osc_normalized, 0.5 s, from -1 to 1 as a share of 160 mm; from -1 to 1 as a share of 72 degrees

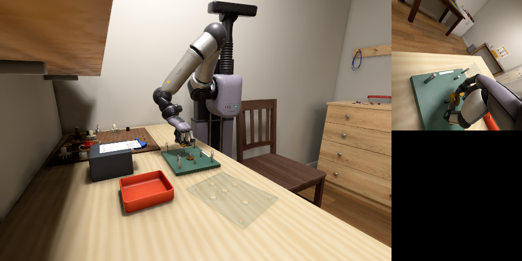R 337 -314 821, 0 0 -100, 87 49 0, 12, tips 14 22 91, 15 56 92, 5 38 54, -8 35 48. Base. Camera 945 -478 1043, -92 32 -25, 33 95 0

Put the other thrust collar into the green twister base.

[-0.009, -0.008, -0.040, 0.000, 0.000, 0.000, 1.00, 0.000, 0.000, 0.000, 0.000, 0.000, 0.000, 0.000, 0.000, 0.000, 0.000, 0.000, 0.000, 0.000, 0.000, 0.000]
